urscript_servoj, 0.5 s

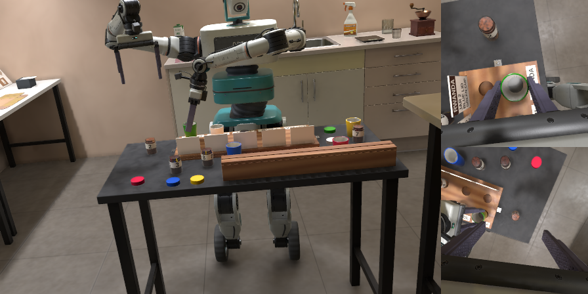R joints 126 64 -96 99 111 -114 22, 401 -360 320, 0 0 -100, 28 -96 0, 128. L joints 98 -13 -102 90 93 -59 18, 314 -220 86, 2 -31 -95, -100 -9 1, 57. Torso joints 358. Base. Camera 1987 126 642, -92 -12 -36, -9 99 -10
servoj([2.2056, 1.1210, -1.6762, 1.7193, 1.9298, -1.9849, 0.3806]) # right
rq_move(0) # right
servoj([1.7180, -0.2320, -1.7838, 1.5646, 1.6259, -1.0210, 0.3165]) # left
rq_move(142) # left
set_torso([0.358])
set_base([0.000, 0.000, 0.0000])

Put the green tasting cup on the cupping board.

servoj([1.6872, -0.2333, -1.8141, 1.5601, 1.5951, -0.9975, 0.3202]) # left
rq_move(147) # left
